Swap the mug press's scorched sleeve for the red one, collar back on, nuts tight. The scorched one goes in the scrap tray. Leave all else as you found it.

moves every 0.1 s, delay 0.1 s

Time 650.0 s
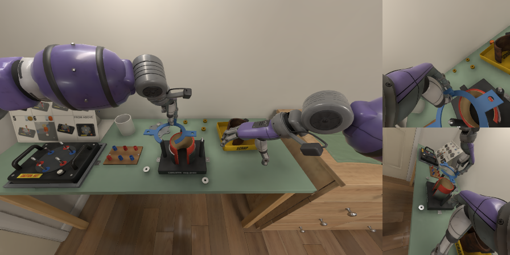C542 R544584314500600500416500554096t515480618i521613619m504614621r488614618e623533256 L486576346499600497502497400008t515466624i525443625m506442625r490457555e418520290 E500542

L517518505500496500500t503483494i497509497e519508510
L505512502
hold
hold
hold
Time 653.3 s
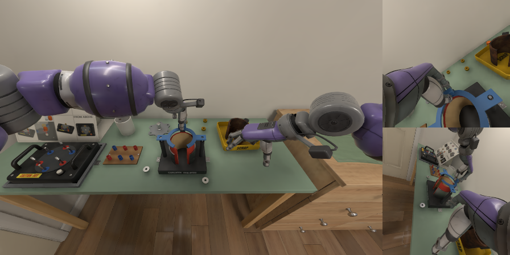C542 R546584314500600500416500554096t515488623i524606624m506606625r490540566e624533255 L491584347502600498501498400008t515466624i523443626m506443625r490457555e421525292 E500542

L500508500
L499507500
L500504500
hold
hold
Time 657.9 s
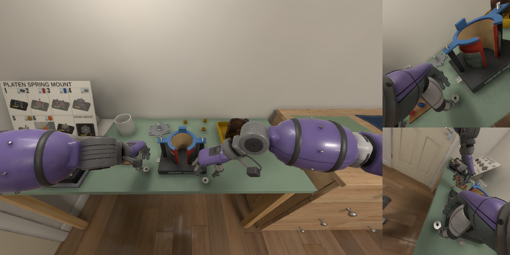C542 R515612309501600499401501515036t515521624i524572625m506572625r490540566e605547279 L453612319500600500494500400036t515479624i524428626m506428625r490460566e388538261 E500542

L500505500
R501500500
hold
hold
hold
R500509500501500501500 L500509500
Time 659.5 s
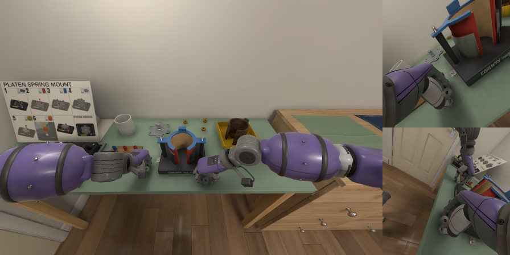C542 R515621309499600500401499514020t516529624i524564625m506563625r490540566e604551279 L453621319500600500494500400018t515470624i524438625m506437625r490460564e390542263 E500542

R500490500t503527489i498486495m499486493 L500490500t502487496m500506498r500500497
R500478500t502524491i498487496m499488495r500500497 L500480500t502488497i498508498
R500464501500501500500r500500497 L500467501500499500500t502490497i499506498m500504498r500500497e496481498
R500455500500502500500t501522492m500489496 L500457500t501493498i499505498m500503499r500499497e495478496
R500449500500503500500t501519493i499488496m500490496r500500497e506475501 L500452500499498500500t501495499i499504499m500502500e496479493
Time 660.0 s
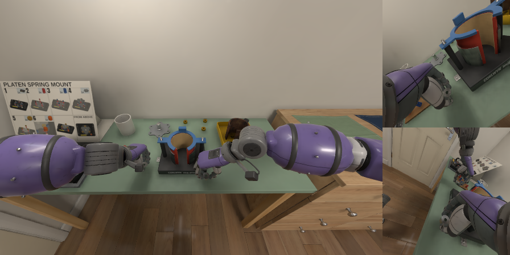C542 R515607309499600501401499516016t516531623i523563625m505561624r490540561e606545278 L453608319500600500495500400018t515471624i524438626m506437625r490459560e388536261 E500542

R500446500499503500500t500516495i499491497m500492497r500501497e505473501 L500449500499498500500t501495499m500501500r500499498e496480493
R499446502499503500500t500513496i499492498m500493498e502474502 L501448501500498500500m500502499r500499499e498479496
R499451507500503500500t500511497i498493498m501494498r500501497 L504451502500498500500t501495499e500480500
R497463524500504500500t500510497i499494498m501494498r500501498 L515460511500498500500t501496499i500503499m500501499r500500501
R495477541500504500500t500508498i499495499m500495498 L527471521499498501500
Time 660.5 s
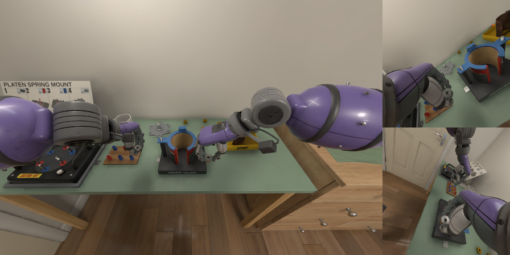C541 R514581314499600501402499522017t515530624i524563625m506562625r490541557e607533281 L456582321501600500499500400019t515472624i524438626m506437625r490458558e388526262 E500542

R494491550499504500500t500507498i499496499m500496498r500501499 L535486528499497501500t501496499r500501502
R495499549500503500500r500501499 L536497528t501494499
R496507537501503500500m500497499r500501499e483502514 L527507520501499500500t501492498i499505498m500503499r500499500
R497512522t500509498i499495499m500496499 L516511512501499499500t501491498r500499498
R499509510501501500500t500511497i499494498m500495498 L507509505t501491498i499506498m500504499
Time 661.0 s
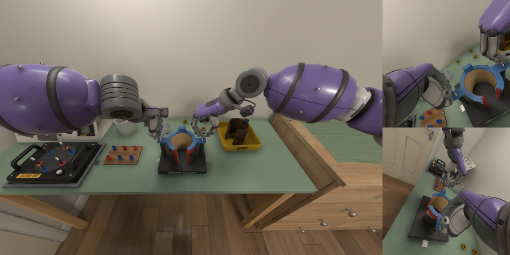C542 R511581334499600500404499527018t515529624i523563625m506562625r490543556e596534289 L470581333500600499503499400019t515471624i524438625m506437625r490458559e401524278 E500542

Lt501490498r500499498e503498502
Lt501489498i499507499m500504499r500499498
Rt501510497 Li499506499
Lt501492498m500503499
Rt501512497 Lt501494498i499505498m500502499
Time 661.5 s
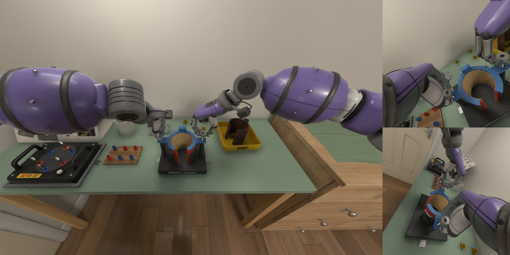C542 R511582335499600500404499528018t515529624i523563625m506562625r490543556e596534289 L471582334500600500503500400018t515471624i525438626m506437625r490457556e402524279 E500542

R500501500t501513497i499494498m500494498 L500500500t501496499i499504499m500501500r500501501
R499503500t501514496i499493498 L500503500t501497499i499503499r500501503
R499506500499501499500t501513496 L501506500501499501500t501497499i499502499r500502504
R499507500t501512497 L500507501t501498499r500501504
R499506500t501510497i499494498m500495498 L500506500500500500500m500500499r500501503
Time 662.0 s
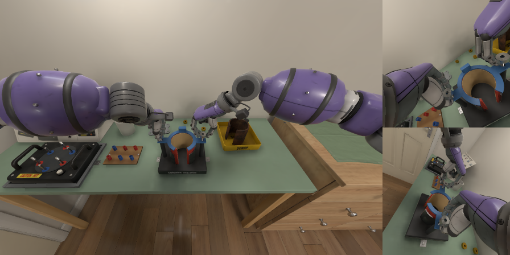C542 R511584335500600499404500529017t515530624i524563625m506562625r490543556e596535289 L471584334499600500504500400020t515472624i524438625m506437625r490459560e402525279 E500542

R500505500 L500506500t501495499m500501499
R500505500t501509498i499495499 L500505500t501491498i499505499m500503499
R500504500 L500503500t502486496i499507498m500505498r500499498
Rt501510497 Lt502483496i498509498m500507498
Lt502485496m500506498r500499497
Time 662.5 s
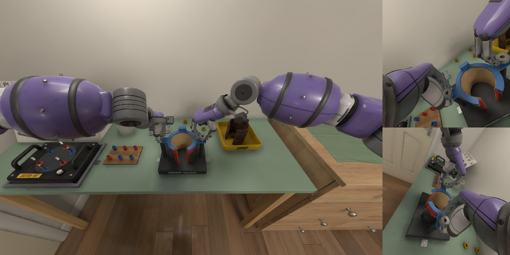C542 R511586335500600500404500529018t515529624i524563625m507562625r490543556e596536289 L471586334500600500503500400018t516471624i524438625m506437625r490458560e402526279 E500542

Rt501509498m499496499 L500500500t501487497i499508498r500499497
R500500499500503500500t501505499i499497499m500498499 L500500500500503500500t501491498i499506498m500503499
R500501500500518500500 L500501500500518500500t501494498i499504498m500502499r500499498
R500501500500533500500r500500501 L500501500500534500500t500495499i499503499m500501500
R500501499500541500500t502508498m500496499 L500501499499541500500t500496499i500502499m499500500r500501501e483495483
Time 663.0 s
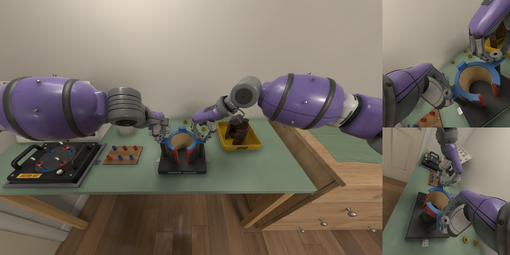C542 R511586335500600500414500551019t514529624i523563625m507562625r490543556e597535288 L471586334500600500478500403019t516471624i524438625m506437625r490457557e398526276 E500542

R500501499500541500500t502511497i499495498m499495498 L500501499499540500500t500495499i500504499m500501500r500501503
R500500500500540500500t503512497i499494498m499494498 L500500500500540500500t500495499m500502499e493495492
R500500500500540500500t503513497i499492498m499492498r500500499 L499500500500540500500t500494499i499505499m500503499r500500501
R500500500500540500500t503515496i499491498 L499500501500539500500r500500499
R500500500500539500500t503516495m500492497 L499500501500539500500t499494499e505518507
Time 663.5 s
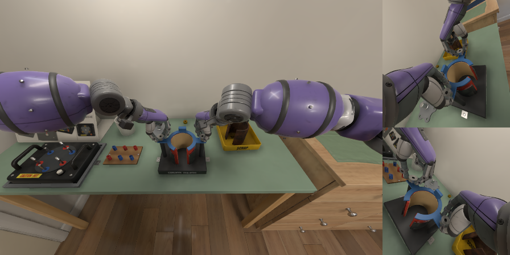C542 R511586335500600500471500596017t515530624i524563625m506561625r490543556e592535292 L471586334499600500419499442018t517471624i524438626m506437625r490458559e396525273 E500542

R500501500500543500500t503513496i499492498m500494497 L500500500500544499500t499495499e510531511
R499501500500548499500t502510497i499494498m500496498 L499501500500549499500t498496499i499504499m500501500
R499501500499554499500t501505499i499497499m500498499e452504520 L499501500500554500500t499498500i500502500
R499501500499556500500t500501500i500501500m500500501e451489518 L500501500500556501500t501500500i501500500m500501500
R500501500500531499500t500499500m500501500e471478510 L500501500500532500500t500501500i500499500m500499500
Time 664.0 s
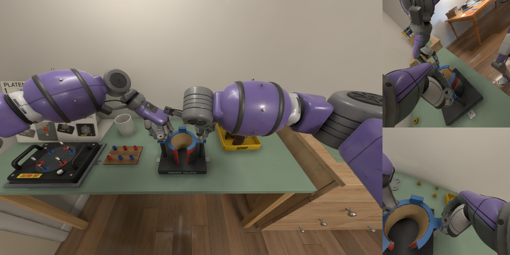C542 R511586335499600500557501582019t514529624i524564625m506562625r490543556e571535300 L471586334500600501404500528019t517471625i525437626m506436626r490458558e407536284 E500542

R500500501500488499500t501499500i500502500m500501500 L500501500499489500500t500502500i500498500m500498500
R500500500500457500500t501499500i500503500m500502500e534487489 L499500499499457501500t499502500i499498500m500497500
R500500499500448500500t501499500i500503500m500503500 L500500499500448501500t500503500i500498500m500497500
R500499499500449500500t500496500i500504500m500508500r500499504 L500499500500449500500t499504500i499494499m500495499r500501503
R500499500500454500500i500503500r500498506e537497481 L500499500500454500500t499502500i499494499m500496500r500501505
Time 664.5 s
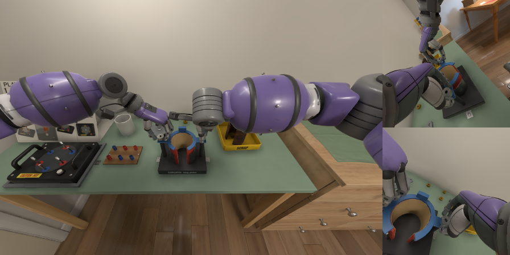C542 R511586335500600500500500600026t515526624i524567625m506566626r490542556e585529296 L471586334500600500405500468027t517475625i524433626m506432625r490458558e397533275 E500542

R500500500500458500500m500504500r500498508 L500500499500459500500t498501500i499496500r500501506
R500500500500458500500t500499500 L501500499500459500500i500499500r500501505
R501500500499457501500r500499504 L501500499500458500500i500501500
R501500501499457501500t500501500e512496491 L500499501501457500500
R501499501500458501500m501500500r500500502 L500499502501457500500r500500501
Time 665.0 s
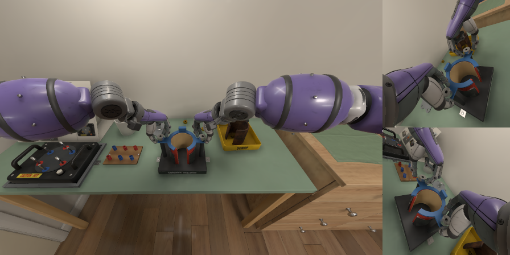C542 R511587335501600499429501571031t515523624i524569625m506570626r490540565e597528289 L471586333499600500454499411031t515476625i523430625m506430626r490460565e395530273 E500542

R500499501500459501500 L500500501501458499500
R500500502500459500500 L500500501500458500500
R500500501500456500500e486529509 L500500501500455500500
R500500500500452501500t500501500i500499500m500498500 L500501501500452500500t500498500i500502500m500502500
R500501500500448501500t500504500i500496500m500494500 L500501501500449501500t500494500i500505500m500506500e540503528
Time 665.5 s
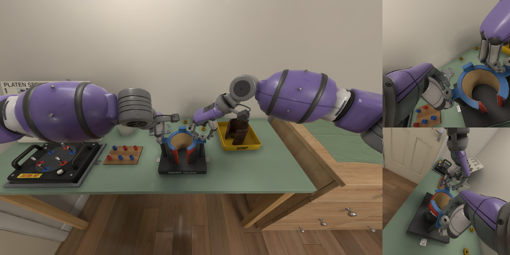C542 R511587335500600499400500498030t515524624i524569625m507570626r490540566e591537292 L471586334501600501533500406031t515476625i523430625m506430626r490460566e407532284 E500542

R499500500501447500500 L500500500499447501500i500505500e544500527
R499500499500462500500t500504500i500495500m500494500 L500500499499462501500t500499500i500505500m501506500
R500500500500484500500t500504500i500496500 L500500499499484501500t500496499i500501500m500501499
Rt500504499i500498500m500497499 Lt502486496i499505498m500505497r500500498
R500500500500502499500t502521493i499491497m499490495r500500498 L500500500500501500500t503475491i499510496m499509495r500500497
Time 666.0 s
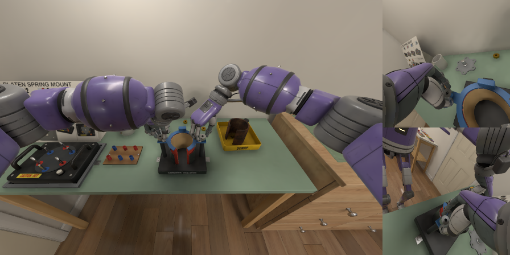C542 R511586335499600500415499447020t515528624i524564625m507564626r490540566e579539298 L471586334500600500577500436020t515471624i523436625m506437625r490460566e420533292 E500542

R500500500500519499500t504535484i497484493m499483491r500500497 L500500501500519500500t504469487i498514495m499513494e486494493
R500500500500541499500t504533485i498485494 L500500501500541500500t504467485i498515494m500513494r500500497
R500499500501551500500t503532486m499483492r500500497 L499499500500551500500t504467485r500500497e459492475
R500499501500550500500t503530487i498486495r500500497 L499500501500551500500t503469486
R500499501500549501500t502528489i497488496m498484493 L499500501500550500500t502471487i498514495m499511495r500500497
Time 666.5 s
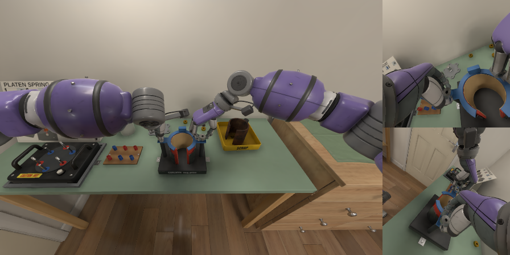C542 R511587335501600499401501512016t516531624i524562624m507563625r490540562e593536291 L471586334499600500520500402016t516468624i524437624m506439624r490460561e405530282 E500542

R500499500501544501500t502524491i498490497m499486495r500500497 L500499501500545499500t502473489i498513496m499510496e470498474
R500500500500542500500t501519494i498492498m499489496e507495495 L500500501500543499500t501477491i498511497m500509497r500499497
R500500501499542500500t501516495i499492498m500490496r500501497 L500500501500542499500t501479492m501508497
R500500501500543500500t500514496i499494498m500491496 L500500501500543500500t500480493i498510497m500507497r500499498
R500500501500542500500t500512497i499495499m500492497r500501498 L500500500500542500500t500482494i498509497m500507497r500499498
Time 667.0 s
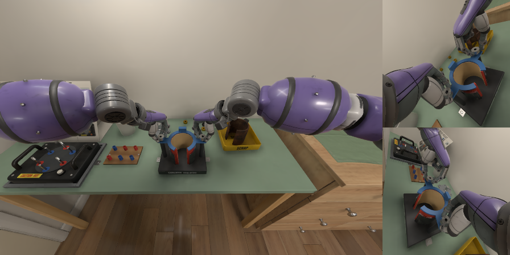C542 R511587335501600499438501579017t515530624i524562625m506563625r490541558e597534289 L471586334499600500444499417016t516468624i524436625m506438624r490459557e395529272 E500542

R500500501500543501500t500512497r500501498 L500500500500542499500t500483494
R500500501500542500500t501514496m499491497e477501515 L500500501500541499500t500484494i498508497m500506497r500499499
R501500500500542500500i499495498r500501499 L500500501500542500500t500482494i498509497m500507497r500499500
R501500501500548500500t501513496m500492497 L500500500500548500500t501478492i498511496m500509496
R501500501500552500500t500509498i500497499m500495498e455502520 L501500500500553500500t500485495i499508498m500506498
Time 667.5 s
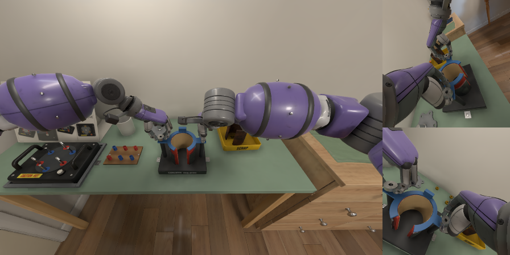C542 R511587335499600500515501599018t515530624i523562625m506563626r490542556e582536297 L471587334500600500402500483016t515468623i524436625m505438624r490457556e399534277 E500542

R500501500500554499500t500502499i500499500m500499499e451488519 L501500500500555500500t500497499i500502499m500502499
R500500499500542499500t500499500i500501501m500501500e461473513 L501499499500543500500t500501500i500499500m500499500r500501500
R501500500500502499500i500502500m500502500e496472501 L500500499500502500500t500502500i500498500m500498500
R501500500500464500500t501498500i500503500m500502500e528483491 L500500499500463501500t500501500i500498500m500497500
R501500498500449500500t500498500i500503500m500503500 L500500499500449501500t500502500i500497500m500497500
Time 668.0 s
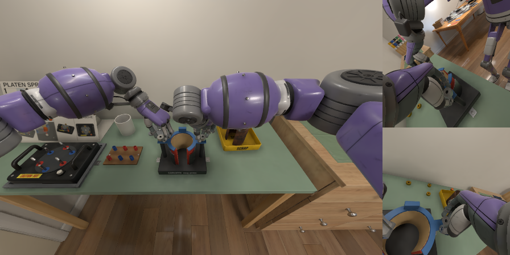C542 R511587335500600500543500590022t516527624i524564625m506565626r490543556e574527300 L471587334500600500401500511021t515471624i524434625m505435624r490458556e404535281 E500542

R501500499500448500500t499496500i500506500m500505500r500499503 L500500499501449500500t500503500i500497500m500497500
R501499501500451500500r500498506 L500499501501452500500i500499500
R500499500500455500500t500498500r500498507 L500499500500457499500t500503500r500501503e488486487
R500499499500458501500r500499506 L501500499500459499500i500500501m501498501r500501505
R500499500500457501500r500500504 L501500499500458500500r500501505
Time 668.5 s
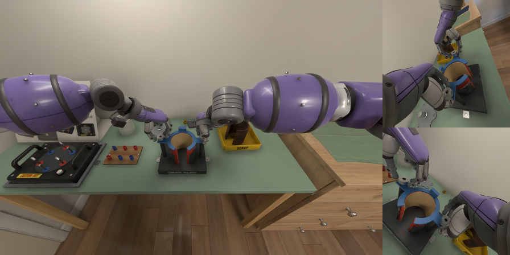C542 R511587335501600500460501592031t515524624i524570625m506570626r490540563e593527291 L471587334499600500426499433028t515475624i524432625m506432624r490459559e395530272 E500542

R501501500500457500500r500500503 L500500500500457500500i500499500r500501506
R501500501500457501500 L500499501501457500500t500501501r500501505
R500499501500460501500 L500500501501460500500r500500504
R500499502500460501500 L501500501500460500500i500499500m500499500
R500499501500458501500e492522506 L500500501500457500500
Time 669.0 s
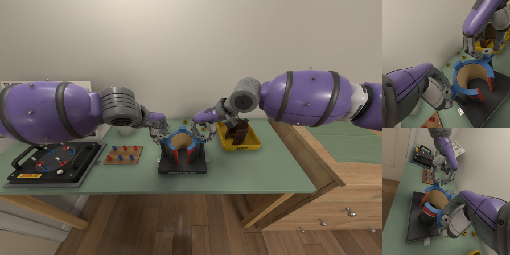C542 R511587335501600499408501538031t515524624i524570625m506570626r490540566e596529289 L471587334500600500493500400030t515476625i524431625m506431625r490460565e400531278 E500542

R500500500500454501500e482533511 L500500501500454500500
R500501500500449500500t500505500i500496500m500494500 L500500500500450500500t500494499i500504500m500504500
R500500500500445500500 L500500500499446501500e544502528
R499500500500455500500t500505500i500496500m500494500 L500501500499455501500m500504500e538494522
R499500499501476500500t500504500i500496500m500496500 L500500500500476501500t500501500i500504500m500504500
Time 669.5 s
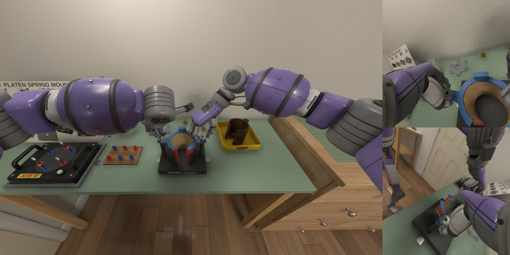C542 R511587335500600499412499453022t515528624i524566625m506564626r490540566e581539297 L471586334500600500572500431023t514473624i524434625m506434625r490460566e418531291 E500542

Rt500506499i500498500m500497499 Lt501497500i499501500m500501500
R500499500t502522492i499491497m500490495r500500498 Lt503480494i498508498m500508497r500500499
R500500500500511499500t503527489i498488495m499487493r500500497 L500500500499510500500t505462484i497516494m499515493r500500497
R500500500500533500500t503523491i498490496m499489494 L500500501500532500500t506456477i497520492m499519490e476493487
R500499500500548500500t503525490i498488496m499486494r500500497 L499500501500548500500t505463482i498517493m499514493r500500497
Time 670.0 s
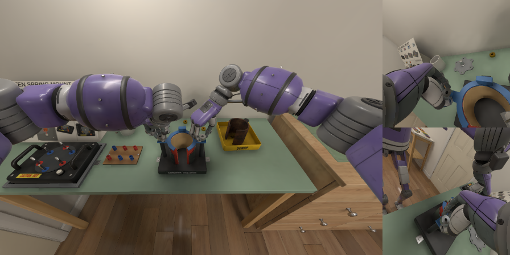C542 R511587335501600500406501467016t515531623i523564624m506562624r490540563e585539295 L471586333500600500562500421016t514469624i522437624m506439623r490460563e415529289 E500542

R500499500500550500500t504526490i498487496r500500497e534490481 L500500501500551500500i498518493m499514493r500500497
R500499500500547501500t504529488i498485495m500485493 L500499501500548500500t505466485i499517494m499513494
R500499500500546501500r500500497 L500499501500546499500t504470487i499516494m500512495r500500497
R500499500500544501500t503527490i499487496m500487495 L500500501500544499500t504473489i499514495m500509496r500499497
R500500500500542500500t503524491i499488496m500488495r500501497 L501500500500543499500t503479492i498510497m500507497
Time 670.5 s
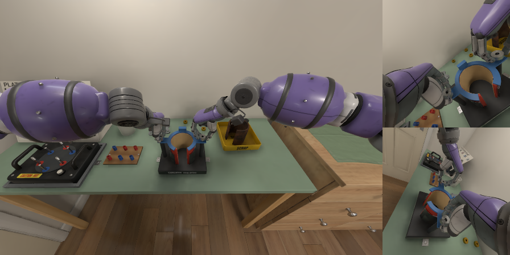C542 R511587335501600500414501550016t515531624i523563625m506562625r490540559e598533288 L471587334499600500480499402016t514469624i524437625m506439624r490459559e399529276 E500542

R500500500500542500500t503522492i499490497m499489496 L501500500500543500500t503482494i498508498m500506498r500499498
R499500500500542500500t503518494i498492498m499490496r500501498 L500500500500542500500t503483495i499509497m500505498r500499498
R499499500500543500500t503516495m499492497r500501499 L500500500500542499500t502484495
R500499501500542500500t503514496i498493498r500501499 L500500500500541499500r500499499
R500500501500541500500t502513496i499494498m500493497r500501499e474502516 L501500500500541500500t502481494i498510497m500507498
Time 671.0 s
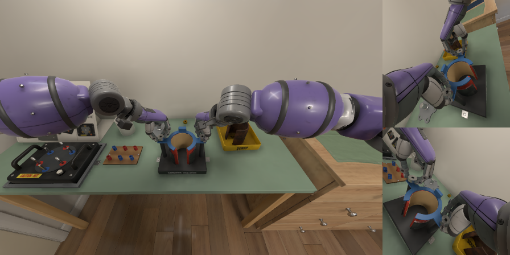C542 R511587335499600499473500596017t515530624i523563625m506562625r490542556e592534292 L471586334500600500417500444017t515469624i524436625m506438624r490458556e395530272 E500542

R500500501500545499500r500501499 L501500499500545500500t503478492i498512496m500508497e515519515
R500500501500551499500t502512497m500494498 L500500499500551500500
R500500500499555499500t501506499i500498500m500497499e452498520 L500500499500555500500t501490497i500505498m500504498
R500500500499556499500t501500500i500501500m500501500r500499501e448482518 L500500499500556500500t500501500i501500500m500500499
R500499500500541498500t501500500i500502500e463479511 L500499498500541500500t500502500i500499500m500499500
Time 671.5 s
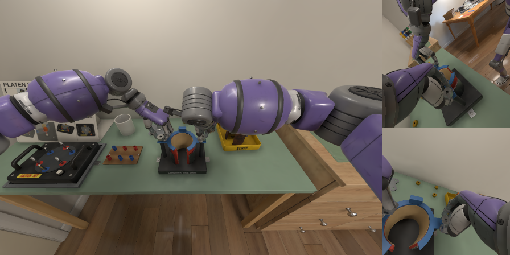C542 R511587335498600500560501580019t514529624i524563625m506562625r490543556e570532301 L471586334500600500405500532018t515470624i524436625m506438624r490457556e408537284 E500542

R500499500500519498500t501499500i500502500m500502500 L500499499500519500500t500502500i500498500m500498500
Rt501499500i500503500m500502500 Lt500501500i500497500m500497500
Rt501497499i500504500m500504499 Lt500503500i500496500m500496500
Rt501496500m500506500r500499504 Li500498500
Ri500503500r500499505
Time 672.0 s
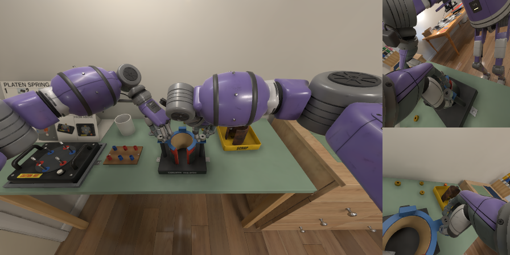C542 R511587335500600500572500569027t515525624i524568625m506567625r490542557e566529302 L471586334501600500412500547026t514474624i524432625m506433624r490457556e412537287 E500542

Rt500499500r500498506 L500500500500499500500t500502500m500498500r500502504
R500500500500484500500r500499506e511485497 L500501500500483500500i500499500r500501505
R500500500500461500500e530479491 L499501500500461501500m500498501r500501505
R500499499500449500500 L499500499500449500500r500501506
R501500498500447500500 L500499499501446500500r500501505
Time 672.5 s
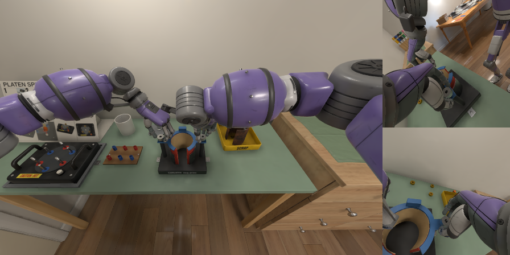C542 R511587335500600500534500594031t515524624i524569625m506570625r490540565e576524299 L471587334499600500400499503030t514476624i524431625m506431625r490459562e403536280 E500542

R501500499500449501500r500500501 L501500500500449499500
R501500500500453501500 L501499500500454499500
R500500500500457500500 L501500499500458499500i500499501
R500500500500458500500e524499485 L500500499500458500500
R501500501500459501500 L500500500500458500500
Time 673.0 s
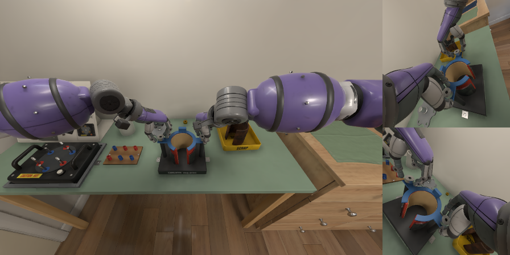C542 R511587335501600500451501587031t515524624i524569625m506570625r490540566e594525290 L471587333499600499432499427030t514476624i524430626m506431625r490460566e395532271 E500542

R501499501500459501500 L500500501501458500500
R501499501500459500500 L501499502501459500500
R500500501500460500500 L500500501501460500500
R500500501500461500500e495520505 L500500501500460500500e521501520
R500500501500456501500e487536509 L500500501500455500500
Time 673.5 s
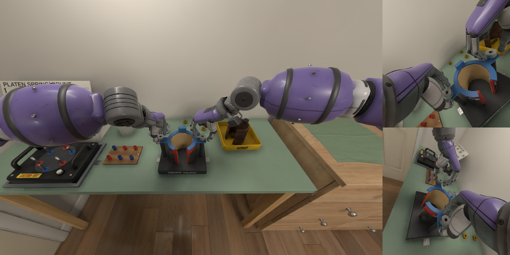C542 R511586335501600500405501531031t515524624i524569625m506570625r490540566e596528289 L471586334500600500501500400031t514476624i524430626m506431625r490460566e401533278 E500542

R500500500500452501500t500501500m500498500 L501500501500452500500t501499501i500504500m500502500
R501501500500447500500t500504500i500497500m500495500 L501501500500448500500t501496501i500507500m500505500e541504528
R499500500500447500500 L500501499499447500500e543502526
R499500499500465500500i500497501m500495500 L499500500499465501500t500494500i500505500m500505500
Rt500503501i500497501m500496500 L500500500t500495498i500503499m500502499
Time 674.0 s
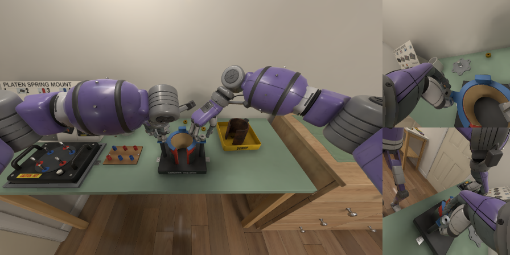C542 R511587335499600499413499450023t515527624i524567625m506565625r490540566e580538297 L471586334501600500575500434022t515473625i524437626m506435625r490460566e419534291 E500542

R500500500501497499500t500498500i500496500 L500500499500497501500t501486496i499507498m500505498r500500498
R500500500500502499500t500506499m500496499 L500501499500502500500t502482494i499508497m500506497r500500497
R500500501500521499500t503525490i498489495m500488494r500500497 L500501500499521500500t502481494i498509497m500507497
R501500501500542499500t505540482i497482493m499481490 L499500501499542500500t501483495r500500497e467492482
R501500500500551500500t504535483i498484493r500500497 L499500500500551500500t501480494i498509497m500507497r500500497
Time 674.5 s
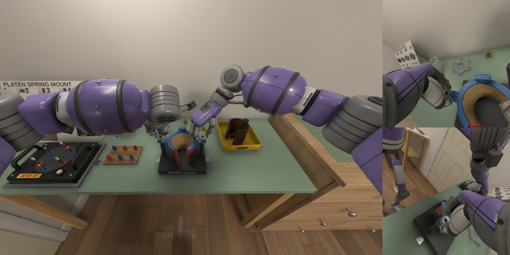C542 R511587335501600500403501476016t516531623i523563624m506563625r490540564e587537294 L471587334500600499553500415017t516470624i524439625m506438624r490460562e413533288 E500542

R500499500501549501500t504533485i498483494m500481491r500500497 L499500500500549500500t501478492i498510496m500508497
R500499500501547501500t503530486m501483492r500500497 L499500500500547500500t501476491i498512496m500509496r500500497e466496473
R500499499500544501500t502527488i497485494m501485493 L499500500500545499500t501477492i498511496
R499500499500542500500t502522491i497488496m499488495r500501497 L499500500500543499500t501478492r500499497
R499500499500543500500t502517494i497491497m500491496 L499500500500543499500
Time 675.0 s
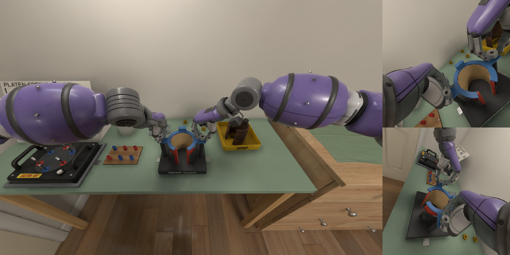C542 R511587335501600500418501557015t515532623i525562625m505562625r490540560e598532288 L471587334499600500472499404017t516469624i524438625m506437624r490459558e397532275 E500542

R500499500500542500500t502514496i498493498m500492497r500501497 L499500500500542500500t500480493m500508497r500499498e490495489
R500500500500542501500t502513496 L499500501500542500500
R500500500500542500500t501512497m501492497r500501498 L499500501500541499500t500482494i498511497r500499499
R500500500500543500500 L499500501500542499500
R500500501500544500500t501516495i498490497m500490496r500501499 L500500501500545499500m500508497r500499499e512518512
